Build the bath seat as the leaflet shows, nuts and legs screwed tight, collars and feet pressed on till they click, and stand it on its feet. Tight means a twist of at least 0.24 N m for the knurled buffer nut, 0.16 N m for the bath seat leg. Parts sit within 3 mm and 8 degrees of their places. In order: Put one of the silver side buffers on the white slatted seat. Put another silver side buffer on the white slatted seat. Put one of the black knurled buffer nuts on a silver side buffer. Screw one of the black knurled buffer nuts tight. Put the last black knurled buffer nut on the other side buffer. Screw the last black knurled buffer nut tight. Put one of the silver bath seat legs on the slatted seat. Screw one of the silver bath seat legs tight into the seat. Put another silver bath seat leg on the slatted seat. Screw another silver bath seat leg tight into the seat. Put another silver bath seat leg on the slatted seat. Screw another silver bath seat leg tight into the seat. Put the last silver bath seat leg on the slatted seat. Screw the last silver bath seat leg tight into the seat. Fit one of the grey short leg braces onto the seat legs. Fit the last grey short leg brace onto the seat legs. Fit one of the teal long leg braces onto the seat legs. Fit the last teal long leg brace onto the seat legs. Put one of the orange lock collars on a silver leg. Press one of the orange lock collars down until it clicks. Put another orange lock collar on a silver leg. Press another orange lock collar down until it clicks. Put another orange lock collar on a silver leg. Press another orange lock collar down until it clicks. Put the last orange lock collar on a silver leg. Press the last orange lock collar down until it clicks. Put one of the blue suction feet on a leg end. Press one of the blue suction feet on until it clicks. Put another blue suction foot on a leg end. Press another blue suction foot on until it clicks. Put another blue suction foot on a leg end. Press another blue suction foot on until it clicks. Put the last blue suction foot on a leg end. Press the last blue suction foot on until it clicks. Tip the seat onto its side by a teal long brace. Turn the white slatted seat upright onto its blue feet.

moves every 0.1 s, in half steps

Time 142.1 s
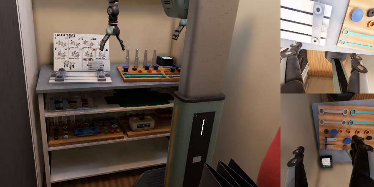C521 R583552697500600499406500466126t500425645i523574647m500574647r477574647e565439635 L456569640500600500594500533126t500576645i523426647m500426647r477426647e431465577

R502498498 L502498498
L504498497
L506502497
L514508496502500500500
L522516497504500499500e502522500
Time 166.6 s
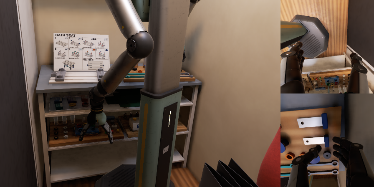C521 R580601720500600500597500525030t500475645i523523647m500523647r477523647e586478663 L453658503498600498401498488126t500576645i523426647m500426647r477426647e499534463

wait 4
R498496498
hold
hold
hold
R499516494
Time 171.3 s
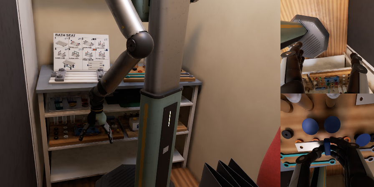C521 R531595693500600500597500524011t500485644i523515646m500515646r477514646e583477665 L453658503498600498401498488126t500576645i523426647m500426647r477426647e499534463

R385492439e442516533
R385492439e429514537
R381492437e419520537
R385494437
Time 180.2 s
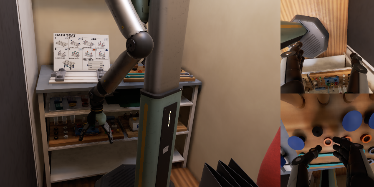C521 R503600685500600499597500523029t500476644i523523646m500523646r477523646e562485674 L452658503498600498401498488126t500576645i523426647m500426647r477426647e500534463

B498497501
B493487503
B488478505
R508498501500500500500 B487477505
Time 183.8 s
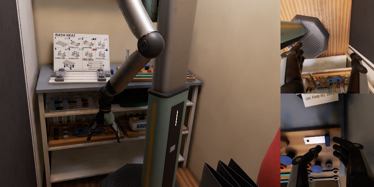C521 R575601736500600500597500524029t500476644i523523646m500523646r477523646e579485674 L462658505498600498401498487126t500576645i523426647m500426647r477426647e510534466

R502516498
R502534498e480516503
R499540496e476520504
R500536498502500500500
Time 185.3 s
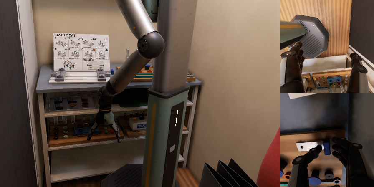C521 R576612736500600500597500524024t500478644i523520646m500520646r477520646e573493675 L462658505498600498401498487126t500576645i523426647m500426647r477426647e510534466

Rt500504499i500498499m500498499r500498499
Rt500499500i500500501m500500501r500499500
Rt500501500i500499500m500499500r500499500
Rt500510497i500494499m500494499r500493499
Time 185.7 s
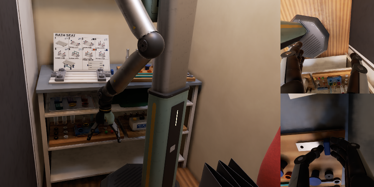C521 R576612736500600500597500524017t500482644i523516647m500516647r477516646e573493675 L462658505498600498401498487126t500576645i523426647m500426647r477426647e510534466

Rt500519492i500489496m500489496r500489496
Rt500522490i500488495m500488495r500488495
R500496498
R500484498m500489496r500489496
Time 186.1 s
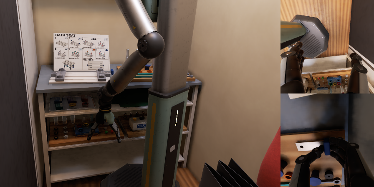C521 R576612736500600500597500524011t500485644i523514646m500514646r477514646e573493675 L462658505498600498401498487126t500576645i523426647m500426647r477426647e510534466

R499472496i500489496
R501468496
R501470496
hold
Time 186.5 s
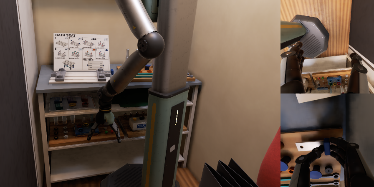C521 R576606736500600501597500524011t500485644i523514646m500514646r477514646e577488674 L462658505498600498401498487126t500576645i523426647m500426647r477426647e510534466

R500492498
hold
hold
R500474498
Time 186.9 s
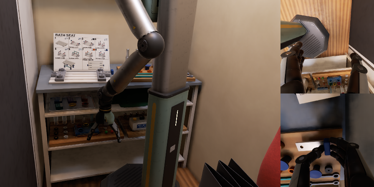C521 R576606736500600500597500524011t500485644i523514646m500514646r477514646e577488674 L462658505498600498401498487126t500576645i523426647m500426647r477426647e510534466

R499446496
R497416494498502500500
R489396492498506502500
R473384484498516502500
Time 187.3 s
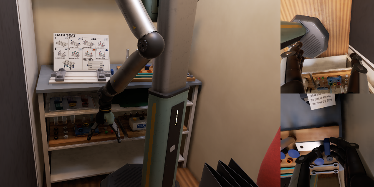C521 R574587735500600500598500521011t500485644i523514646m500514646r477514646e585479672 L462658505498600498401498487126t500576645i523426647m500426647r477426647e510534466

R454384475498528500500
R427398463498542500500
R408418453498554500500
R393444450500562500500
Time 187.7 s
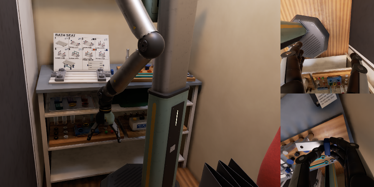C521 R558567727499600500599501487011t500485644i523514646m500514646r477514646e593473667 L462658505498600498401498487126t500576645i523426647m500426647r477426647e510534466

R385468447500566498500
R380482444498570500500
R380488442498572500500
R382490443500570500500
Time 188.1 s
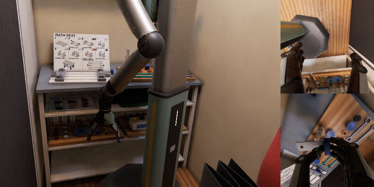C521 R532563715500600500579500439011t500485644i523514646m500514646r477514646e588473670 L462658505498600498401498487126t500576645i523426647m500426647r477426647e510534466

R382490443500570500500e446502531
R378488442500572502500e436502532
R380488442500570502500e428498533
R379490440498572502500e416484531 Le500500500
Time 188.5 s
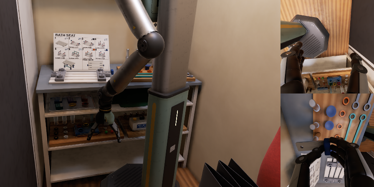C521 R506561702500600500537500407011t500485644i523514646m500514646r477514646e574473677 L462658505498600498401498487126t500576645i523426647m500426647r477426647e510534466

R384490443500570500500e410470530
R380494442500572500500e394460524
R382502441500572502500e389456517
R388524444500568502500e388478509
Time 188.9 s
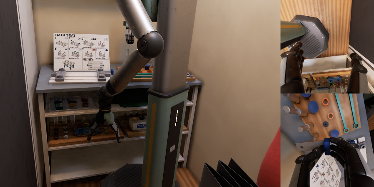C521 R480562690500600500485500401011t500485644i523514646m500514646r477514646e551465683 L462658505498600498401498487126t500576645i523426647m500426647r477426647e509533466

R399550451500562500500e393514504
R421580460500550500500e407544500
R443600470500536502500e428564495
R469610481500522502500
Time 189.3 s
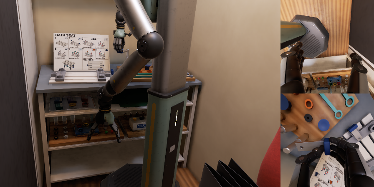C521 R464581681501600499453500412011t500485644i523514646m500514646r477514646e530473682 L462658505499600498401498487126t500576645i523426647m500426647r477426647e510534466

R487600492500510502500
R498576498
R502552498
R502526498
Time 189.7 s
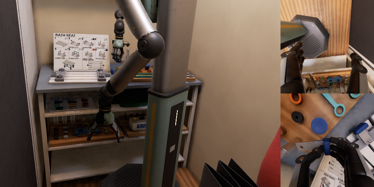C521 R463596681500600499450499413011t500485644i523514646m500514646r477514646e525483680 L462658505498600498401498487126t500576645i523426647m500426647r477426647e510534466

hold
hold
hold
hold
B501501501
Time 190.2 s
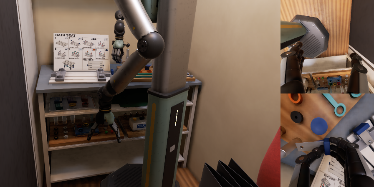C521 R463597681500600499450499413011t500485644i523514646m500514646r477514646e525484680 L462658505498600498401498487126t500576645i523426647m500426647r477426647e510534466

B505506509
B513516523
B521529540
B528538552
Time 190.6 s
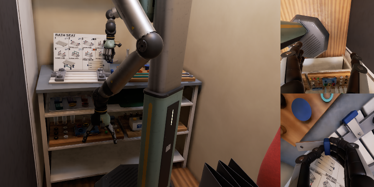C521 R441597674499600499458499409011t500485644i523514646m500514646r477514646e507484679 L455658498498600498402498478126t500576645i523426647m500426647r477426647e507534464

B533545561
B533547563
B532546561
B528539554
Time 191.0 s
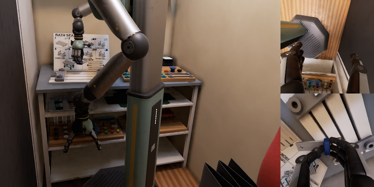C521 R392597649501600499476500403011t500485644i523514646m500514646r477514646e458484668 L439658480499600498408499461126t500576645i523426647m500426647r477426647e497534456

B522531544
Rr500488495 B513519527
R509498505500500502500 B506508512
hold
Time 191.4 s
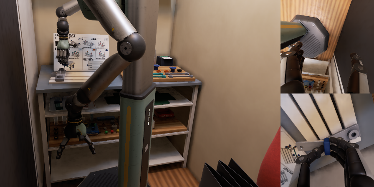C521 R376596638500600500483500401011t500485644i523514646m500514646r477514646e435484659 L435658472499600498411499454126t500576645i523426647m500426647r477426647e494534452

hold
hold
hold
hold
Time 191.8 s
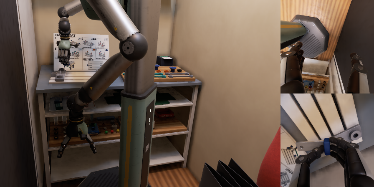C521 R377597639500600500483500401011t500485644i523514646m500514646r477514646e436484659 L436658473499600498411498454126t500576645i523426647m500426647r477426647e494534452

hold
hold
hold
R491488495500514500500
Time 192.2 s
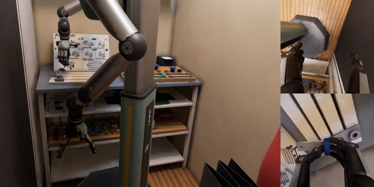C521 R377596639500600500482500402011t500485644i523514646m500514646r477514646e435484659 L436658473499600498411498454126t500576645i523426647m500426647r477426647e494534452

R476480488500532500500
R458486478500552500500
R448500476502570500500
R437512469502584500500 L500500498
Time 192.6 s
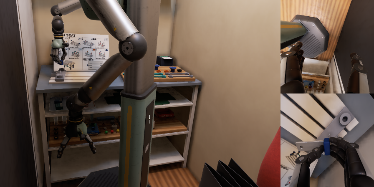C521 R367595635500600500442500419011t500485644i523514646m500514646r477514646e430486654 L435658473499600498411498454126t500576645i523426647m500426647r477426647e494534452

R435518470500586502500
R439520471500584502500
R446518476502574502500e451526443
R460514480502556500500
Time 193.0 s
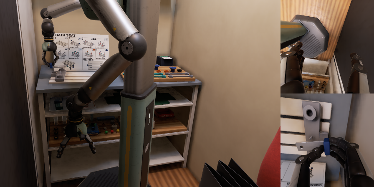C521 R353600629500600500406500466011t500485644i523514646m500514646r477514646e419494642 L435658473499600498411498454126t500576645i523426647m500426647r477426647e494534452

R474508486500538502500
R489504492500518502500
R498500498
hold
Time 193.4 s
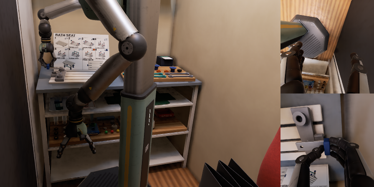C521 R351601627500600500403500478011t500485644i523514646m500514646r477514646e416496638 L435658473499600498411498454126t500576645i523426647m500426647r477426647e494534452

hold
R500508500498500500500
R498518502496500501500
hold
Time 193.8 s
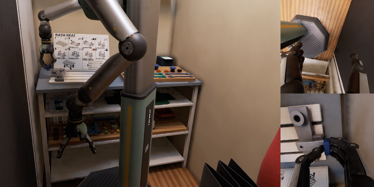C521 R350604628500600498403500478011t500485644i523514646m500514646r477514646e415497637 L435658473499600498411498454126t500576645i523426647m500426647r477426647e494534452

R500502502
R502498500
hold
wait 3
R502500498
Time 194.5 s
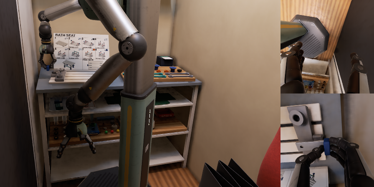C521 R350604628500600498403499477011t500485644i523514646m500514646r477514646e415498637 L435658473499600498411498454126t500576645i523426647m500426647r477426647e494534452

R502504498498502500500
R504508497
R504508497500500500500
R502508498
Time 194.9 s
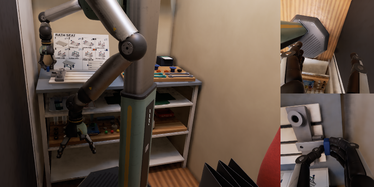C521 R350606628500600498402499478011t500485644i523514646m500514646r477514646e415499636 L435658473499600498411498454126t500576645i523426647m500426647r477426647e494534452

R502508500
R502506500
hold
hold
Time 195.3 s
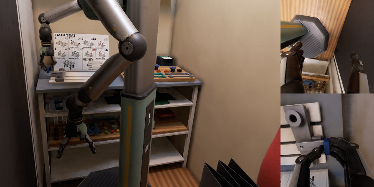C521 R350607628500600498402499478011t500485644i523514646m500514646r477514646e415500635 L435658473499600498411498454126t500576645i523426647m500426647r477426647e494534452

R502504498
R502510498
R502512498
R502510500
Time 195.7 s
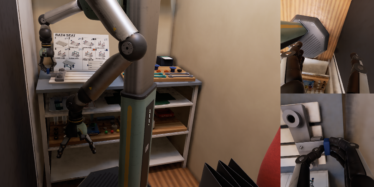C521 R350609627500600498402499478011t500485644i523514646m500514646r477514646e414501634 L435658473499600498411498454126t500576645i523426647m500426647r477426647e494534452

R502506500
hold
hold
Rt500515493i500492497m500492497r500491496
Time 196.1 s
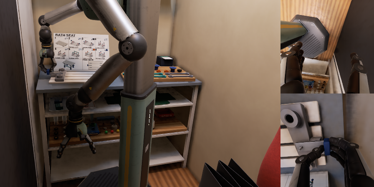C521 R350610627500600498402499478011t500485644i523514646m500514646r477514646e414501633 L435658473499600498411498454126t500576645i523426647m500426647r477426647e494534452

Rt500505498i500497499m500497499r500497499
Rt500499500i500501500m500501500r500501500
hold
Rt500499500i500501500m500501500r500501500
Rt500499500i500501500m500501500r500501500
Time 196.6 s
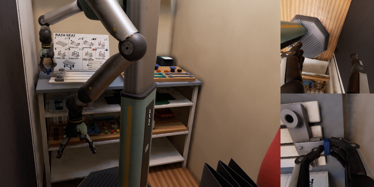C521 R350610627500600498402499478015t500483644i523516646m500516646r477516646e414501633 L435658473499600498411498454126t500576645i523426647m500426647r477426647e494534452

Rt500497500i500503500m500503500r500503500
Rt500492500i500507500m500507500r500508500
Rt500488501i500510500m500510500r500511500
Rt500486501i500512500m500512500r500513500
